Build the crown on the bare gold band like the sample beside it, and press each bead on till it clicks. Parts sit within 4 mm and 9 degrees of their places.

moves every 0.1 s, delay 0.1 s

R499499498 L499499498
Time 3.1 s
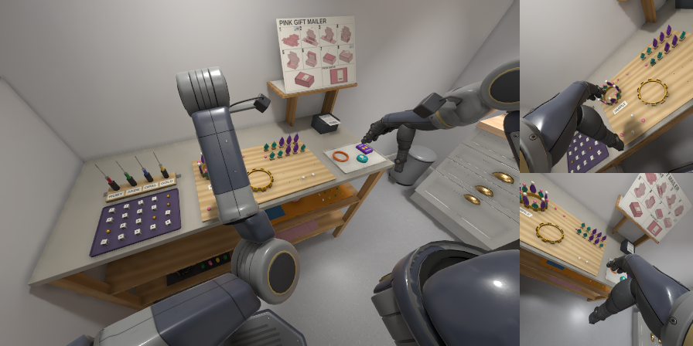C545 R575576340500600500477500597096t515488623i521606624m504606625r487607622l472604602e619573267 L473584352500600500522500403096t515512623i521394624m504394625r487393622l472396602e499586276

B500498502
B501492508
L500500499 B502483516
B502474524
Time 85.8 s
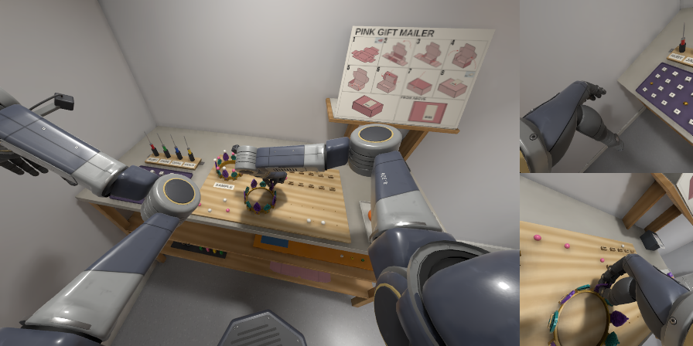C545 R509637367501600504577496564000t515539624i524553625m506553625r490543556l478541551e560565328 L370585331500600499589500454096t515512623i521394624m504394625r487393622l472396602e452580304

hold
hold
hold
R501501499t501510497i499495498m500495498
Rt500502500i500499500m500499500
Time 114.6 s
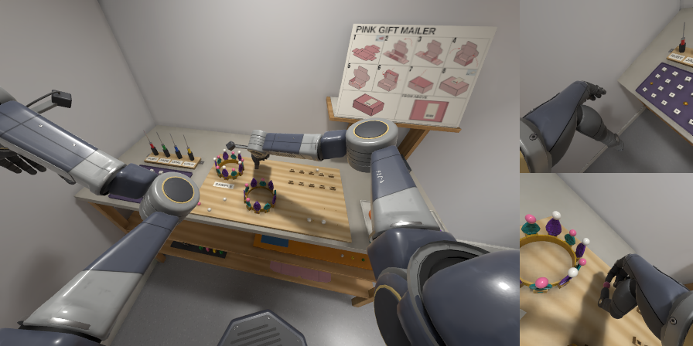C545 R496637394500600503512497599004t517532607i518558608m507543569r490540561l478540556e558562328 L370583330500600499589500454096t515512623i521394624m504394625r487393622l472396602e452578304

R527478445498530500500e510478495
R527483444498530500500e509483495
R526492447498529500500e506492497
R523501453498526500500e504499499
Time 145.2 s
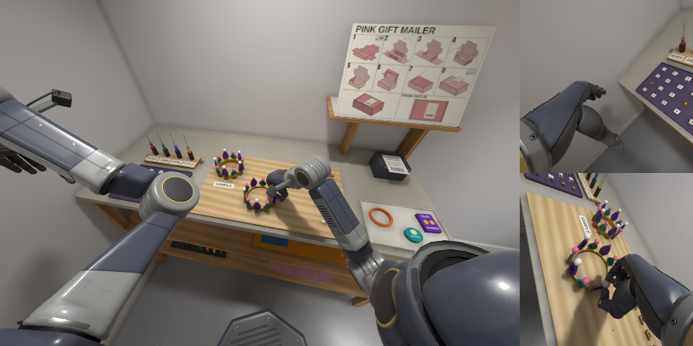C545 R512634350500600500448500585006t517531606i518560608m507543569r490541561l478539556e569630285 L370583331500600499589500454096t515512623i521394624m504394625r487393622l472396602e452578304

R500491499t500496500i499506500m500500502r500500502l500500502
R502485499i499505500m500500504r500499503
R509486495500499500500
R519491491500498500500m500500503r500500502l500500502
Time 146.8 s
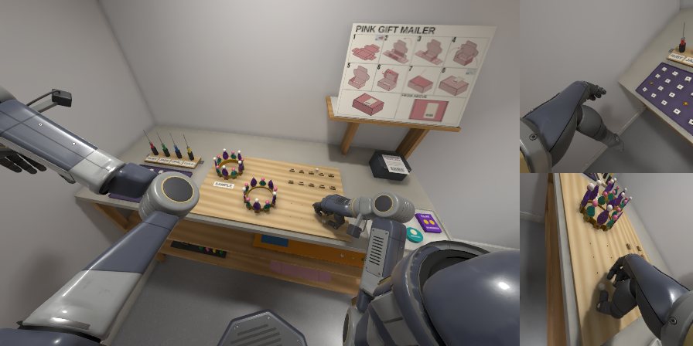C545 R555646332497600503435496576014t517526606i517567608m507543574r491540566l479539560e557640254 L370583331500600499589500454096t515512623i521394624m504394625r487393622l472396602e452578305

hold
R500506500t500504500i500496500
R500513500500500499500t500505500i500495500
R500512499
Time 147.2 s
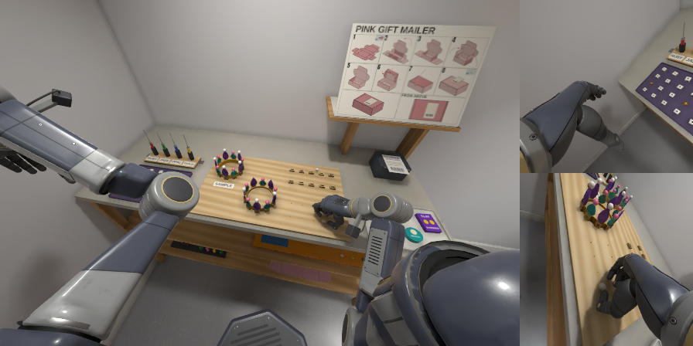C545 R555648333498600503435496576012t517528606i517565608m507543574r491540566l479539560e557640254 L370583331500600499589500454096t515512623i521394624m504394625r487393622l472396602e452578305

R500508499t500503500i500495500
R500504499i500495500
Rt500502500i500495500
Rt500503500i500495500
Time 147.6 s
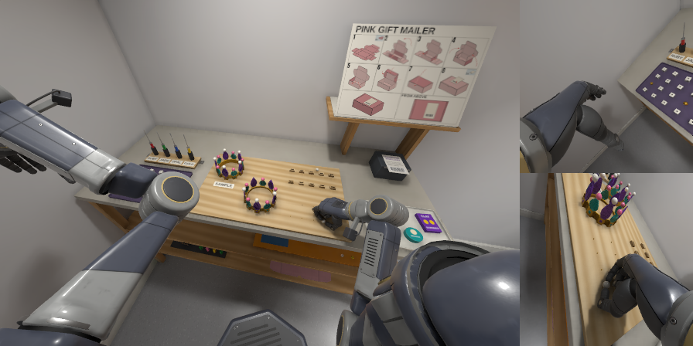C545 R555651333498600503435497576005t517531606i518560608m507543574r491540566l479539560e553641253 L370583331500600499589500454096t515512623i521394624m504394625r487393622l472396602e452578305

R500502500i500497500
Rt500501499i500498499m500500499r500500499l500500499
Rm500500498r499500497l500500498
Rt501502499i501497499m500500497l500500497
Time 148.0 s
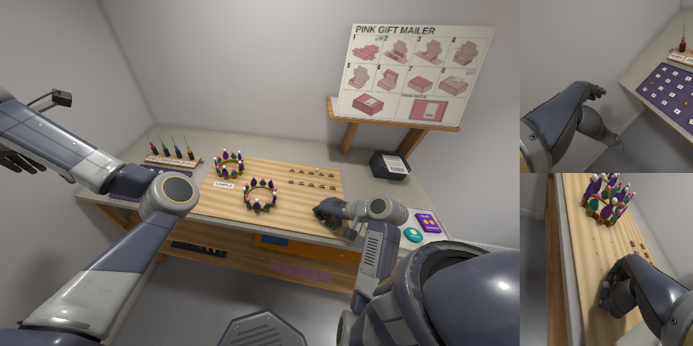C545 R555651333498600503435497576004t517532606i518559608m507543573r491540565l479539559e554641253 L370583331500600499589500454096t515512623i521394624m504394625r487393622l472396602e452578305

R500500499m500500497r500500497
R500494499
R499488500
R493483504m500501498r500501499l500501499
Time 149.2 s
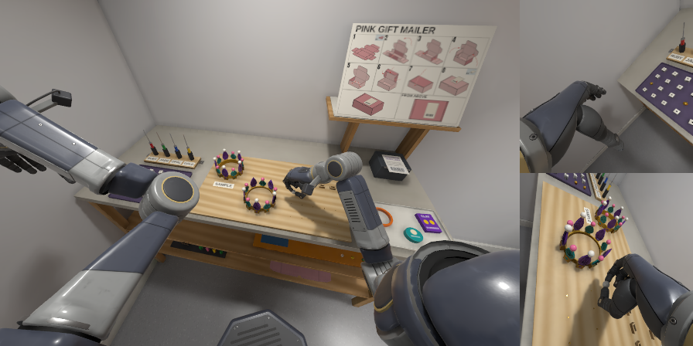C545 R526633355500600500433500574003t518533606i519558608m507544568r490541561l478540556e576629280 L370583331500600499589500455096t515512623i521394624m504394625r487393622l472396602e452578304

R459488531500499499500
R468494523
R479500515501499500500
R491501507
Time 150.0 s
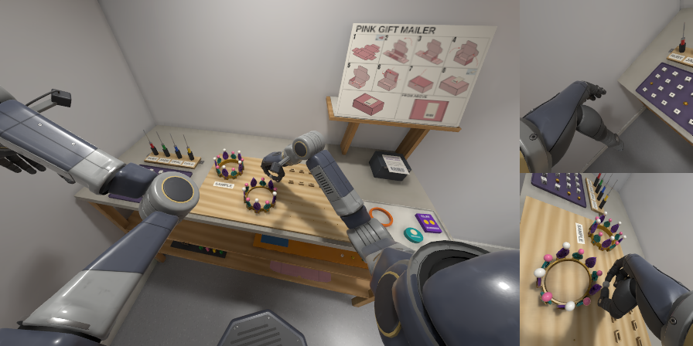C545 R509629368501600500431500573003t518533606i519558608m507544568r490541561l478540556e571619301 L370583331500600499589500455096t515512623i521394624m504394625r487393622l472396602e452578304

R501502499
R501504499
R501505499500500501500
R500505499
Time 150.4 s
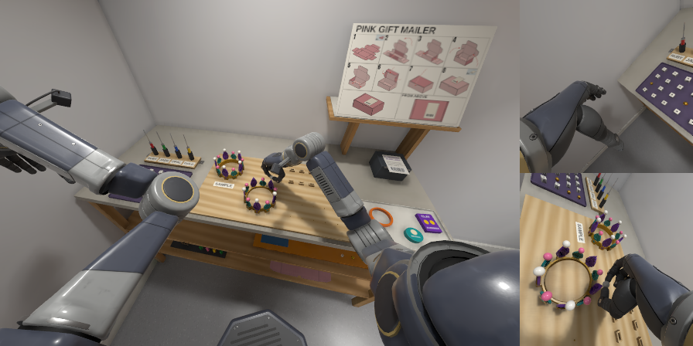C545 R510631368500600500431500573003t518533606i519558608m507544568r490541561l478540556e571620300 L370583331500600499589500454096t515512623i521394624m504394625r487393622l472396602e452578304

R500505499
R500504499
R500503499
R500503499
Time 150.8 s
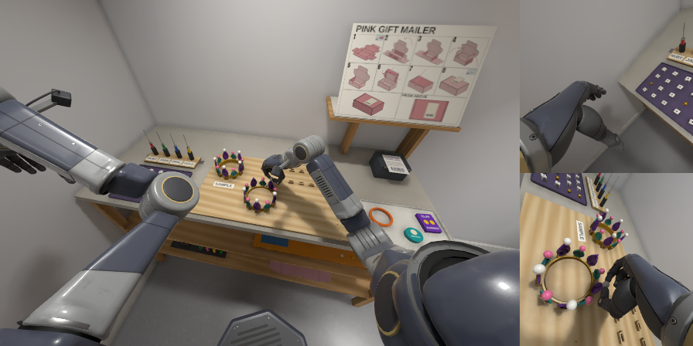C545 R510633368500600500431500573003t518533606i519558608m507544568r490541561l478540556e571621299 L370583331500600499589500454096t515512623i521394624m504394625r487393622l472396602e452578304

R500503499
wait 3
R500499499i500499499
Rt500500501i500499500
R500499498t500498500i500501500
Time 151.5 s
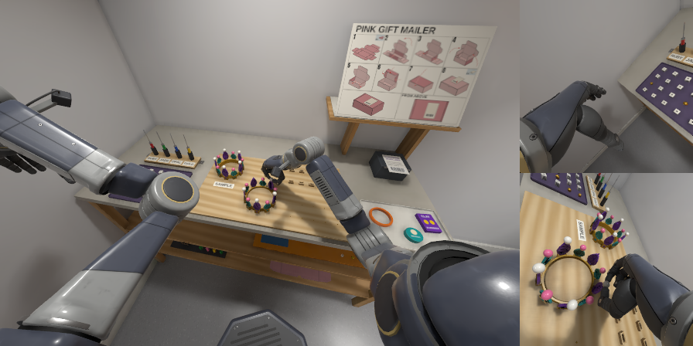C545 R510634368500600500431500573003t518533606i519559608m507544568r490541561l478540556e571621298 L370583331500600499589500454096t515512623i521394624m504394625r487393622l472396602e452578304

R500498498t500497501i500503500
Rt500496500i500504500
R500497499t499493500i499508500m500500502r500500501l500500501
R500491499t499496500m500499504r500500502l500500502
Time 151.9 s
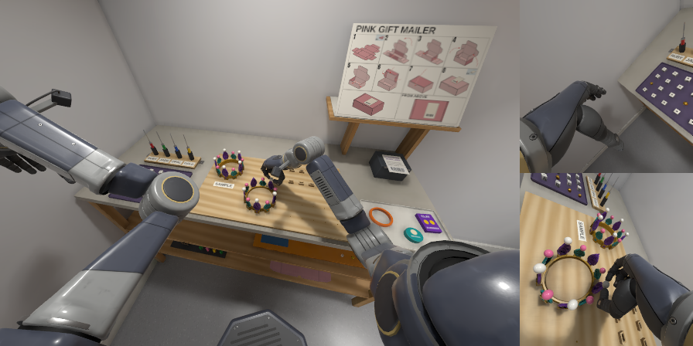C545 R510633368500600500431500573009t518529607i519562608m507544568r490541561l478540556e571621298 L370583331500600499589500454096t515512623i521394624m504394625r487393622l472396602e452578304

R501485500m500499504e504490510
R509487505501498499500m500500503r500500502
R520494510502495498500m500500502r500500502l500500501
R534501518502492498500
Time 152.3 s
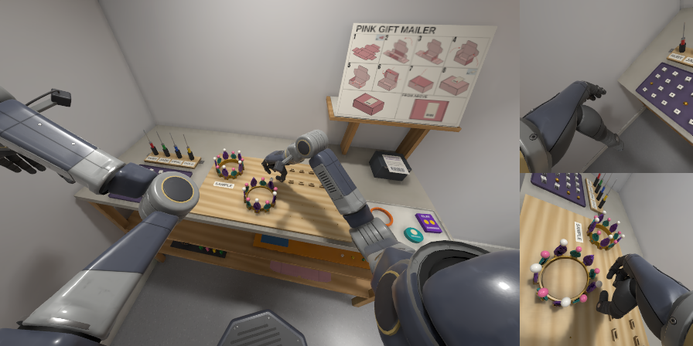C545 R512628370501600501430500571015t517526607i518568608m507544573r490541564l478540558e573618301 L370583331500600499589500455096t515512623i521394624m504394625r487393622l472396602e452578304

R546507525503489498500r500500502
R553511528504487498500r500499501
R555514529505486498500i499500500l501499501
R555516529506486498500
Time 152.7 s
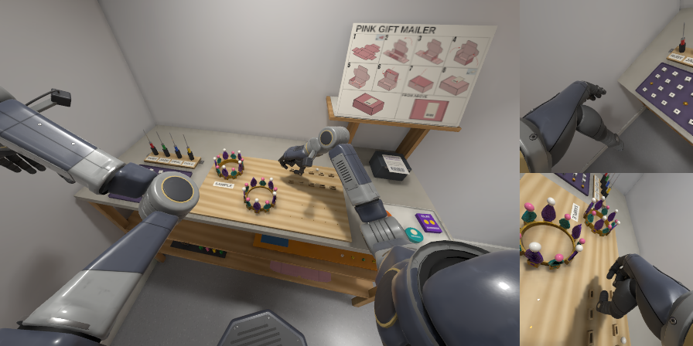C545 R533632381503600506419499558014t517526607i518568608m507543574r490540566l478540558e578615301 L370583331500600499589500454096t515512623i521394624m504394625r487393622l472396602e452578304

R553517529505487498500
R552518528505487498500
R547519525505488499500e504476517
R536518518504491499500e501479515
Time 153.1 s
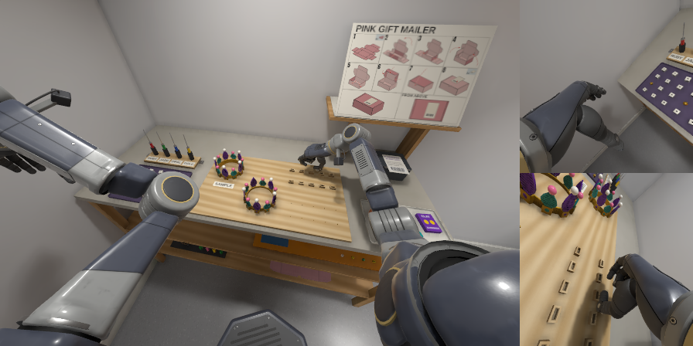C545 R556640394503599514409497541014t517526607i517568608m507543574r490540566l479539559e582608304 L370583331500600499589500454096t515512623i521394624m504394625r487393622l472396602e452578304

R524515512503494499500e498484513
R511508505502497499500
R503502500501499499500
hold
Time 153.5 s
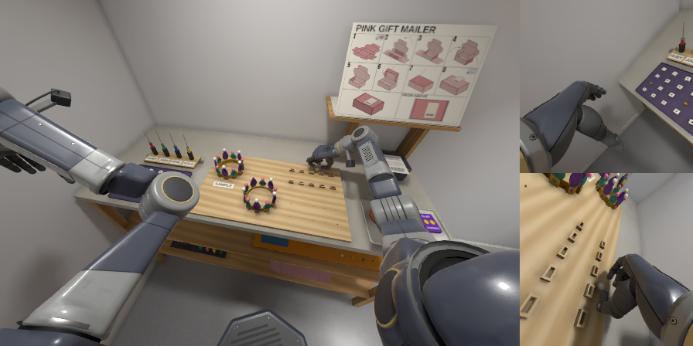C545 R565646399502598517406496533014t517526607i517568608m507543574r490540566l479539559e582602309 L370583331500600499589500454096t515512623i521394624m504394625r487393622l472396602e451578304

hold
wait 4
R499498498
hold
hold
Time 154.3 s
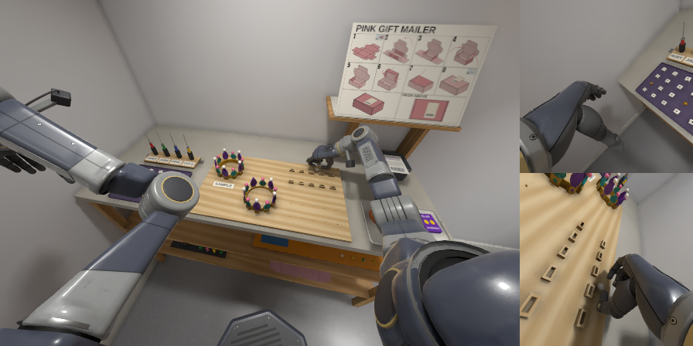C545 R565645399503598517406497533014t517526607i517568608m507543574r490540566l479539559e582602309 L370583331500600499589500454096t515512623i521394624m504394625r487393622l472396602e451578304

hold
R500506500t501505500i501495500
R500513502
R499512501t500504500i501495500
R499507499t500502500i501495500
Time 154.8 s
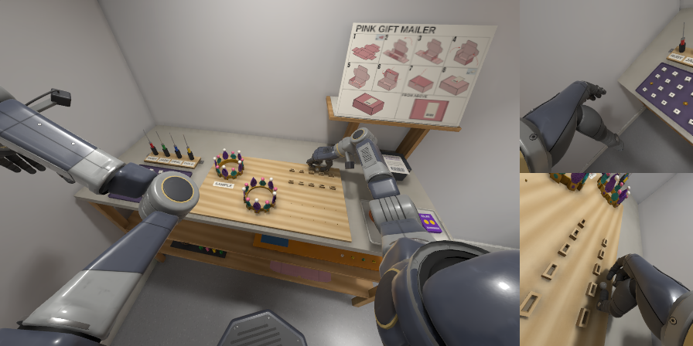C545 R565649400503598517406497533009t518529607i518564608m507543574r490540566l479539559e581602310 L370583331500600499589500454096t515512623i521394624m504394625r487393622l472396602e451578304

R499503498i500495500
R500502498t500502500i500495500
Rt500503500i500495500
Rt500504500i501495500
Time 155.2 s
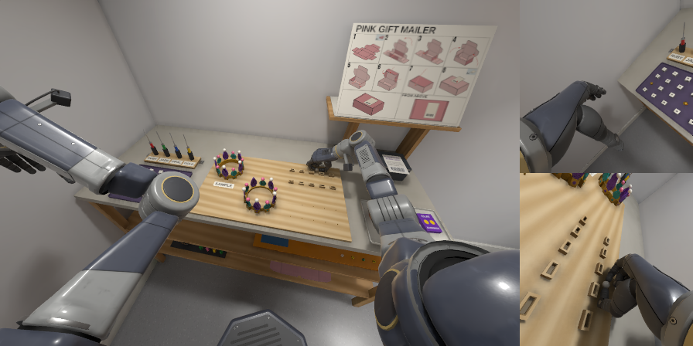C545 R565650400502598518406496533005t518531607i518560608m507543574r490540566l479539559e581602310 L370583331500600499589500454096t515512623i521394624m504394625r487393622l472396602e452578304

Rt500500499i500498499
Rt500501498m500500498r500501498l500500498
Rt500502498i500497498m500500497r500500497
R501500498t500502499l500500497
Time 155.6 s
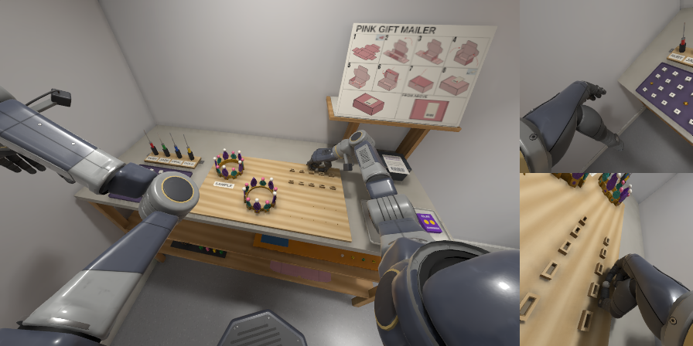C545 R565650400502598518406496533004t517532606i518559608m507543573r490540565l479539559e581602310 L370583331500600499589500455096t515512623i521394624m504394625r487393622l472396602e452578304

R501494497m500500497r500500497
R499488496t500501500l500501498
R490484494
R478483491r499501499
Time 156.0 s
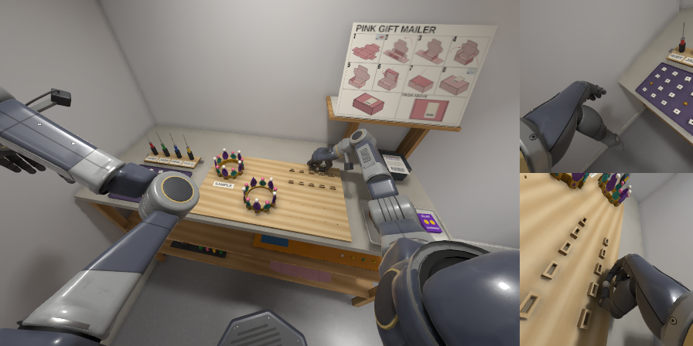C545 R565648399503598517406497533003t518533606i518559608m507543570r490540562l479540556e581602309 L370583331500600499589500454096t515512623i521394624m504394625r487393622l472396602e451578304

R463481485
R451480480500500499500
R444481477e494513493
R441482476
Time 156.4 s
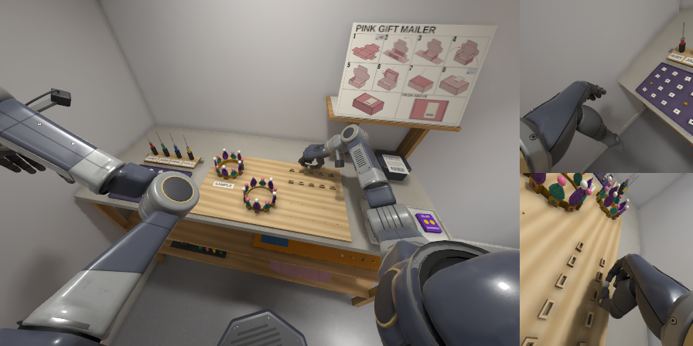C545 R550641394503598518406497533003t518533607i518559608m507543569r490541561l478540555e580608305 L370583331500600499589500455096t515512623i521394624m504394625r487393622l472396602e451578304

R441483476499500500500
R440484477499500499500
R440485477
R440486476e483499510
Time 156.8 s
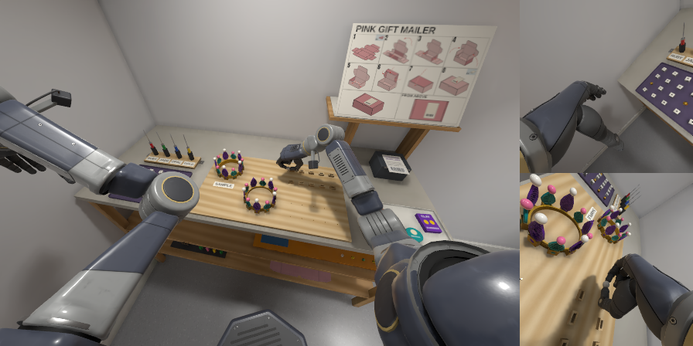C545 R524634384505598517406499533003t518533607i518559608m507543569r490541561l478540555e576612305 L370583331500600499589500455096t515512623i521394624m504394625r487393622l472396602e452578304

R442488477e483497511
R447491479500501500500
R459496483
R472500488500500500500
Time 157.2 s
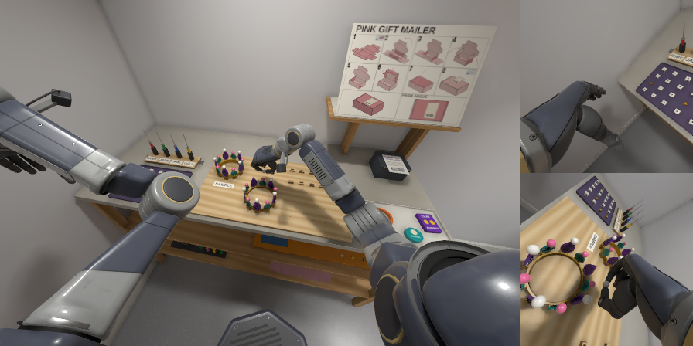C545 R499629375506598517406500534003t518533607i518559608m507543569r490541561l478540555e568612309 L370583331500600499589500454096t515512623i521394624m504394625r487393622l472396602e452578304

R486501493
R496500497
hold
hold
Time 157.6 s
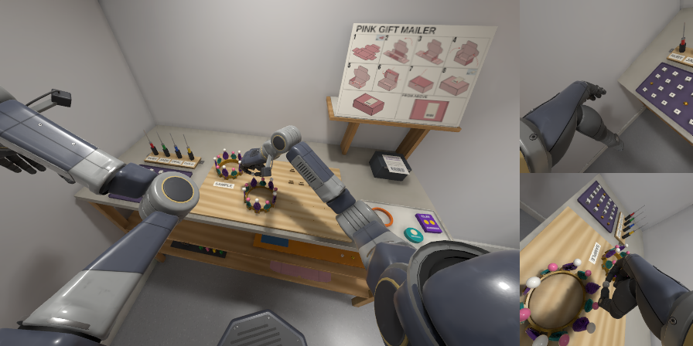C545 R491629372506598517406500534003t518533607i518559608m507543569r490541561l478540555e565612310 L370583331500600499589500454096t515512623i521394624m504394625r487393622l472396602e452578304

hold
hold
R501500500
hold
hold
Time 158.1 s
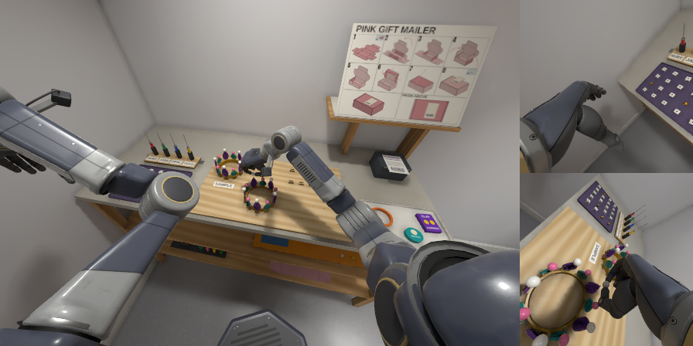C545 R492629372506598517406500534003t518533607i518559608m507543569r490541561l478540555e565612310 L370583331500600499589500454096t515512623i521394624m504394625r487393622l472396602e452578304

R501499499
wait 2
R500500499
R500503498
R500505498500500499500
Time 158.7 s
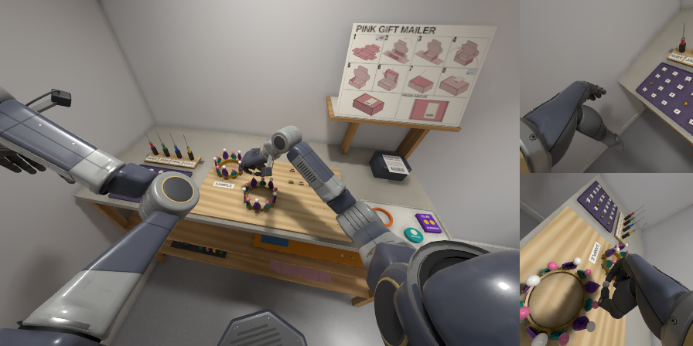C545 R492629372506598517406500534003t518533607i518559608m507543569r490541561l478540555e565612310 L370583331500600499589500454096t515512623i521394624m504394625r487393622l472396602e452578304

R500505498
R500504499
R501504499
R501504499
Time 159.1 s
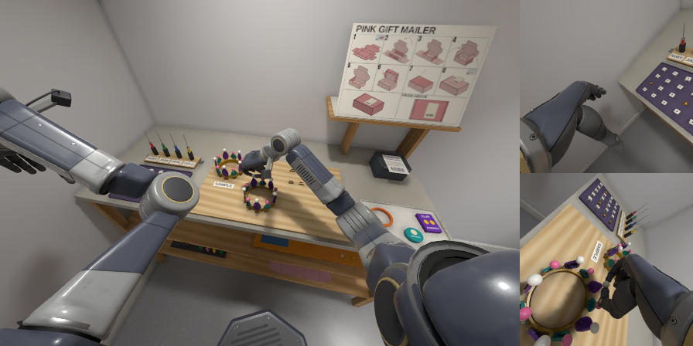C545 R492632372506598516406500534003t518533607i518559608m507543569r490541561l478540555e565613309 L370583331500600499589500454096t515512623i521394624m504394625r487393622l472396602e452578304

R500503499
R500503499
hold
hold
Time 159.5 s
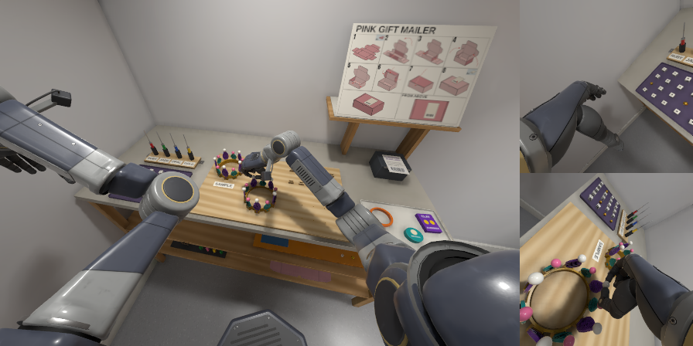C545 R492633372506598516406500534003t518533606i518559608m507543569r490541561l478540555e565614309 L370583331500600499589500454096t515512623i521394624m504394625r487393622l472396602e452578304

Ri500498500
R500499499i500499500
Rt500499500i500500499
R500498499t500498500i500501499
Rt500497500i500503499
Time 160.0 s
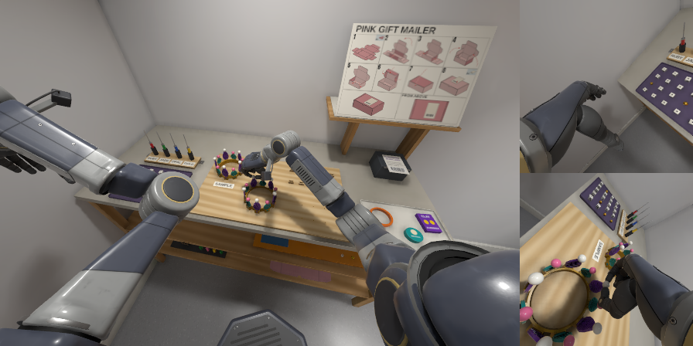C545 R492633372506598516406500534004t518533606i518559608m507543569r490541561l478540555e565614309 L370583331500600499589500454096t515512623i521394624m504394625r487393622l472396602e452578304

Rt500496501i499504500
R500497499t500497500i499504500
R500491499t500499500m500500503r500500502l500500502
R500485499i500502500m500500504r500499503l501499503
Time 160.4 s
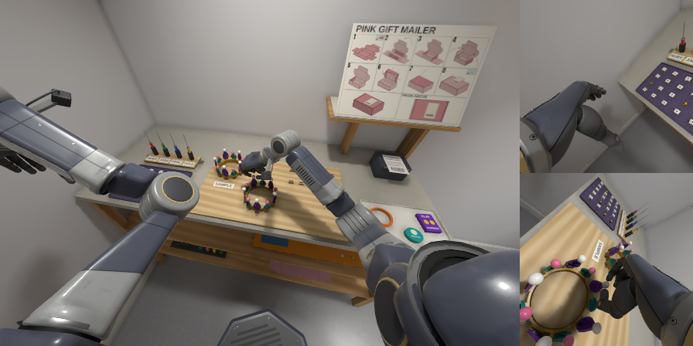C545 R492633372506598516406500534010t518529607i518563607m507543569r490541561l478540555e565614309 L370583331500600499589500454096t515512623i521394624m504394625r487393622l472396602e452578304

R500489499
R500496498m499500502r500500502l501499503
Rr500500502
Rm500500501
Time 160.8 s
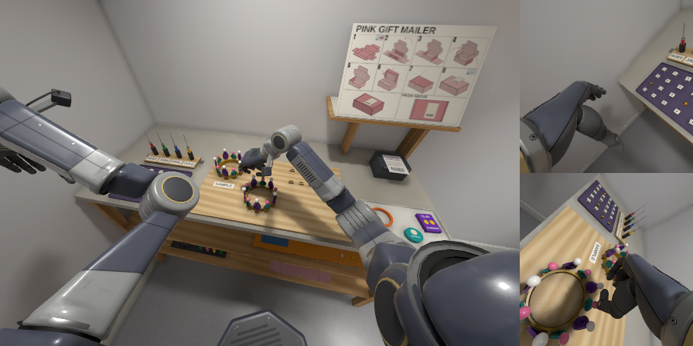C545 R492629372506598517406500534010t518529607i518565607m507543573r490540564l479539558e564612310 L370583331500600499589500454096t515512623i521394624m504394625r487393622l472396602e452578304

Rt500505500i500496501r500500501
R499498498499500500500
R498497497498500501500i500495500
R496498496497501501500t500502500i501495500
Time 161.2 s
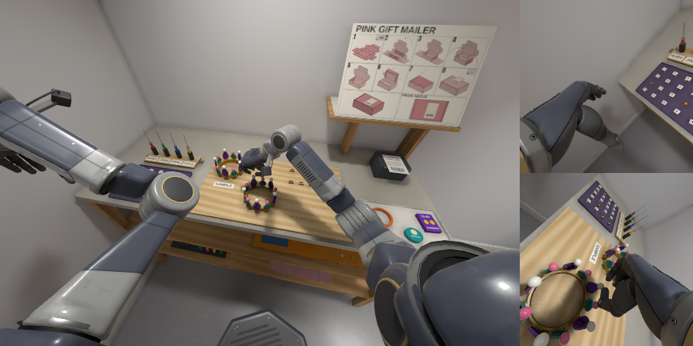C545 R492628371506599515406501534005t518533607i518562608m507543574r490540566l479539560e564612310 L370583331500600499589500454096t515512623i521394624m504394625r487393622l472396602e452578304

R495498495496501501500i501495500
R494499494496501501500t500501500i501495500
R493500492495501501500t500502500i500495500
R492502492494501501500t500503500i500495500
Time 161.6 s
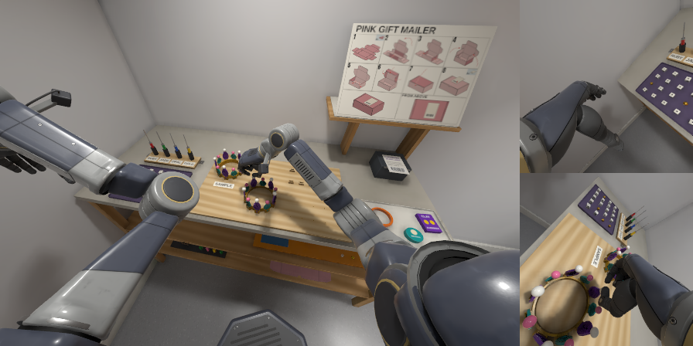C545 R489628369505599509406501535000t518535607i519556608m507543574r490540566l479539560e563611311 L370583331500600499589500454096t515512623i521394624m504394625r487393622l472396602e452578304

R492503492494501501500t500503500i500495500
R494505493495500501500t500503499
R495506494496500501500t500503499
R497506496t500504500
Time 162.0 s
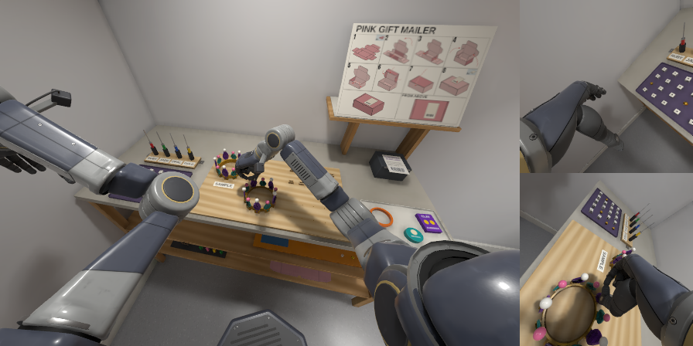C545 R486630366503600501407503536000t518538606i519551609m507543574r490540566l479539560e561611312 L370583331500600499589500454096t515512623i521394624m504394625r487393622l472396602e452578304

R498506497499501500500t500504500
R499506498499500500500t500504500
R499505498499500500500t500501499i500497498m500500499r500500499l500500499
Rm500500498r500500498l500500498
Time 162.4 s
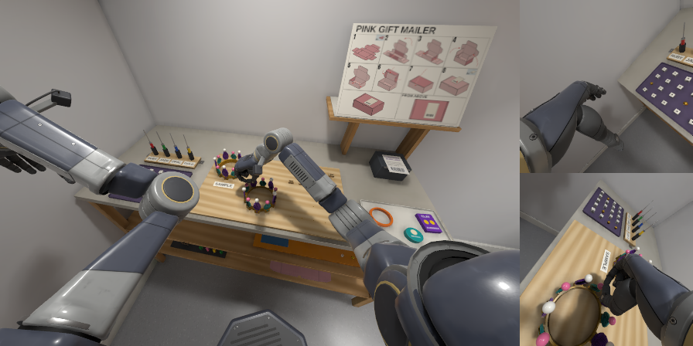C545 R485633365503600499407503536000t517540607i519552609m507543574r490540566l479539560e560613311 L370583331500600499589500454096t515512623i521394624m504394625r487393622l472396602e452578304

Rt501501498m500500497r500500497
Ri501498498l500500498
Rt500502499m500500498r500501498l500501498
Rt500502499m500500498
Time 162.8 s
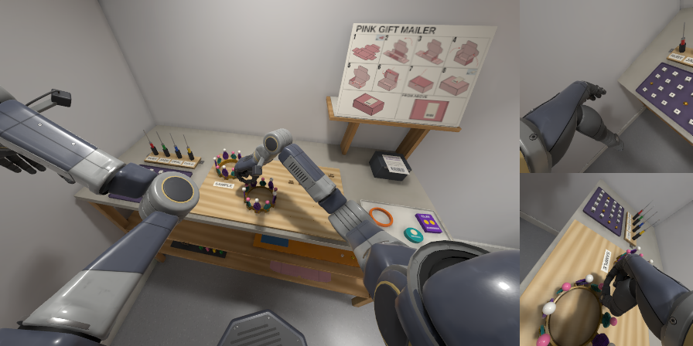C545 R485633365503600498407504536000t518539606i519551608m507543571r490540563l478539557e560613311 L370583331500600499589500454096t515512623i521394624m504394625r487393622l472396602e452578304

R500501499i500498499r500501499
R500504499
R500508499e502501499
R500511499
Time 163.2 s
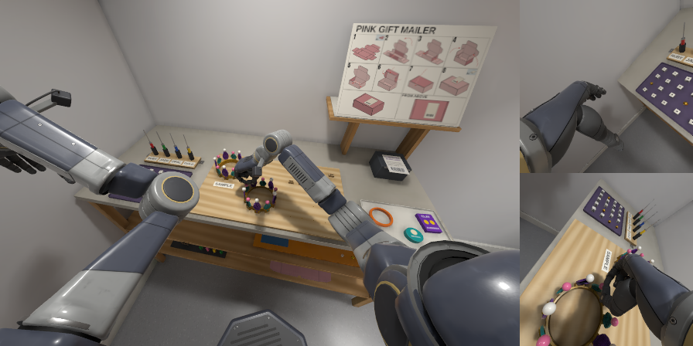C545 R485635365503600498407503536000t518540606i519551608m507543569r490541562l478540556e560613311 L370583331500600499589500454096t515512623i521394624m504394625r487393622l472396602e452578304

R501513499
R502516498
hold
R502513499i500497501
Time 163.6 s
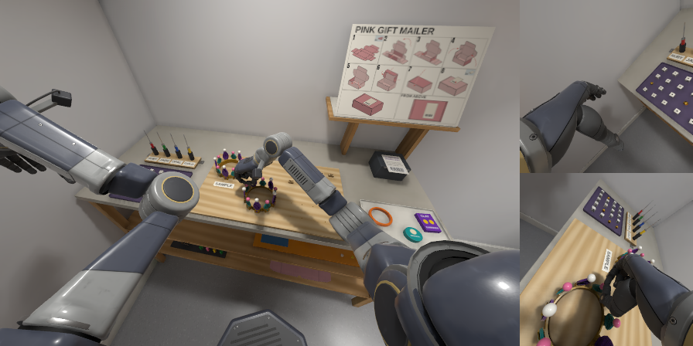C545 R485636366502600499407502537000t518539604i520551605m507543569r490541562l478540556e560614311 L370583331500600500589500455096t515512623i521394624m504394625r487393622l472396602e452578305

R501504499
R501495499i500498502
R501492499
R500492499
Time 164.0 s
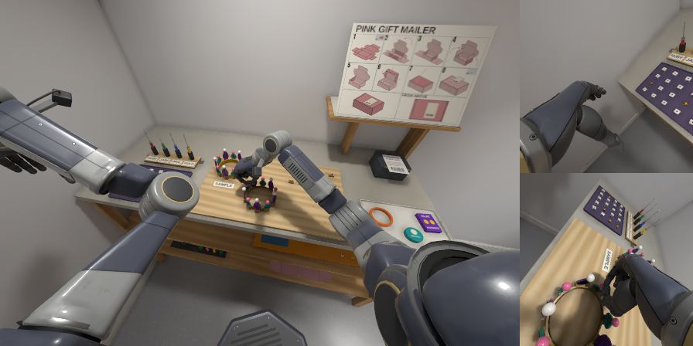C545 R485634365503600498407504536000t517539606i519550608m507543569r490541562l478540556e560613311 L370583331500600499589500454096t515512623i521394624m504394625r487393622l472396602e452578304

hold
hold
hold
hold
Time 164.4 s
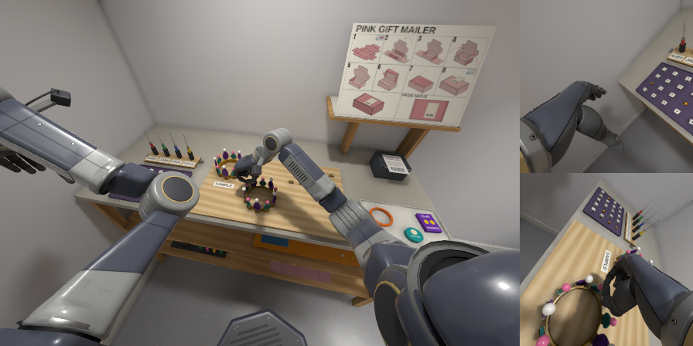C545 R485633365503600498407504536000t517539606i519551608m507543569r490541562l478540556e560612312 L370583331500600500589500455096t515512623i521394624m504394625r487393622l472396602e452578304

hold
hold
R499491489
R497484480501501500500
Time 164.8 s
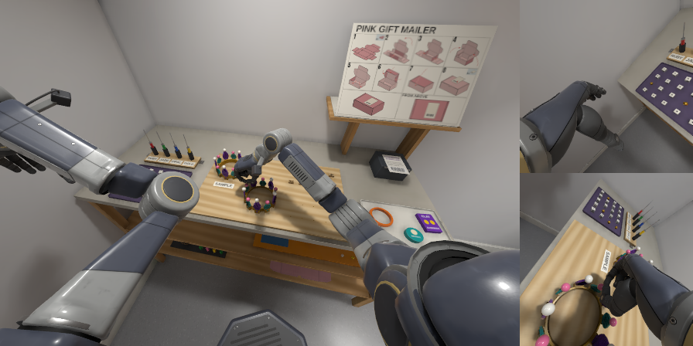C545 R485633365503600498407504537000t517539606i519551608m507543569r490541562l478540556e560612311 L370583331500600499589500454096t515512623i521394624m504394625r487393622l472396602e452578304

R496488478501502500500
R497495480500502500500
R498499488
hold
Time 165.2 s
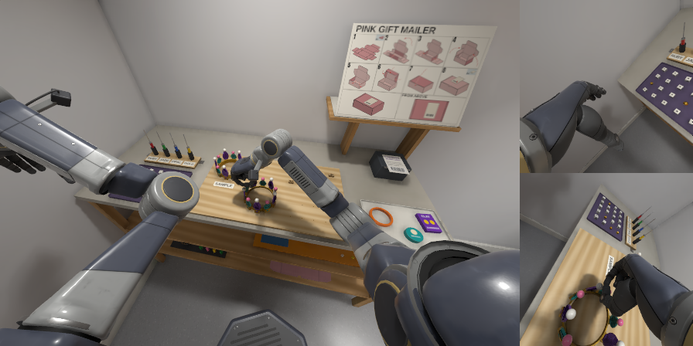C545 R483628357503600499408503539000t517539606i519551608m507543569r490541562l478540556e561614310 L370583331500600499589500454096t515512623i521394624m504394625r487393622l472396602e452578304

R500500499
hold
hold
R501501498
R501504498t500502499i500499498
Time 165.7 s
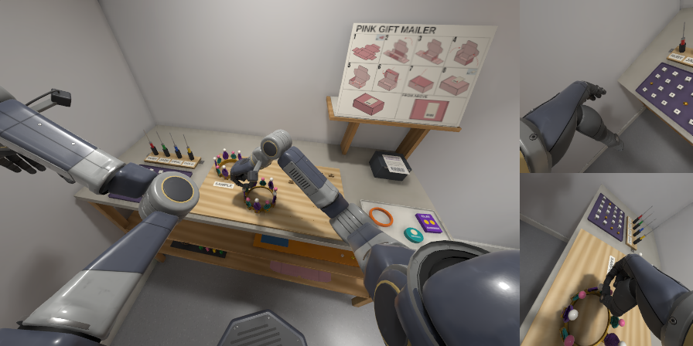C545 R483629356503600499408503539000t517539606i519551608m507543569r490541562l478540556e561614310 L370583331500600499589500454096t515512623i521394624m504394625r487393622l472396602e452578304

R501509499
R501512499
R501514499i500498500
R501516499499500499500
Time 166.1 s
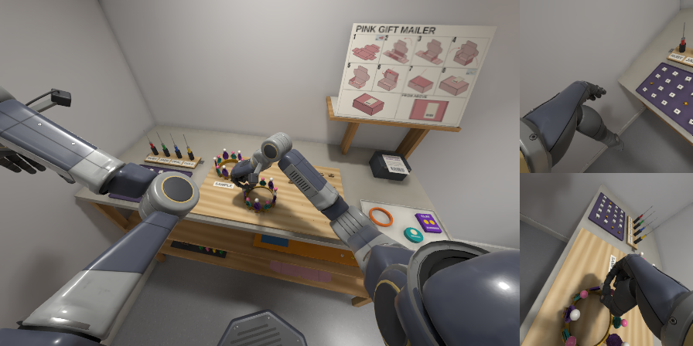C545 R483631356502600499408502539000t517540605i519551606m507543569r490541562l478540556e561616309 L370583331500600500589500454096t515512623i521394624m504394625r487393622l472396602e452578305

R502516499
R502513499
R501505499e502498501
R500496498499499499500
